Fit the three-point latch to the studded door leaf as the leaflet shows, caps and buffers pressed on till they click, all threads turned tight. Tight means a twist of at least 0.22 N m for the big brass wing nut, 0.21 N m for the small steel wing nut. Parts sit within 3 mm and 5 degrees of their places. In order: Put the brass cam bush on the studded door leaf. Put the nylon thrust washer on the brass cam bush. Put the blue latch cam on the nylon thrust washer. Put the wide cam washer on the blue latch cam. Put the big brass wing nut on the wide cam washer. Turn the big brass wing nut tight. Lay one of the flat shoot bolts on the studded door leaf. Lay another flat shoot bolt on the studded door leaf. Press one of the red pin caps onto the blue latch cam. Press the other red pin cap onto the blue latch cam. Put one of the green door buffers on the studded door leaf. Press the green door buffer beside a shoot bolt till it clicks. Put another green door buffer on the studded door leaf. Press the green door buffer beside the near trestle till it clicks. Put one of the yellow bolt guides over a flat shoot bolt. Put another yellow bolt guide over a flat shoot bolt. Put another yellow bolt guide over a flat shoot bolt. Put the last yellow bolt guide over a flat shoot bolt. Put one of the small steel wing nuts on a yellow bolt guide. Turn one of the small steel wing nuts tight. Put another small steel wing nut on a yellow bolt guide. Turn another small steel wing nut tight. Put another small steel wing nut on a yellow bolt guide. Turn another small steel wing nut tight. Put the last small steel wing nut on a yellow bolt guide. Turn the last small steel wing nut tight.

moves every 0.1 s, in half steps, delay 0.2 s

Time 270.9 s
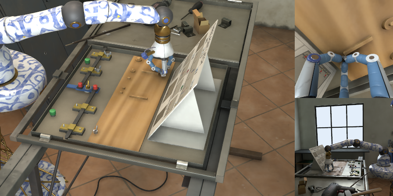C538 R515775656501600499482501598009t500486632i509506631m490507632e436703639

hold
hold
R500494500
R500486500
R500476500i498497499m502495498
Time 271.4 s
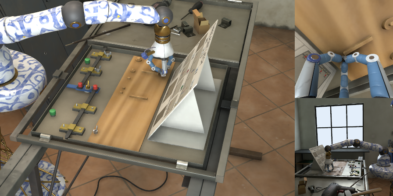C538 R515775656500600499482501598008t500486633i509506631m490507632e436703639

R498468498502498500500t500505497i498496498
R486462491t500506497i497496498
R469462477500498502500t500506496i497495497m504494497
R446474462t500507495i496495496m504494496
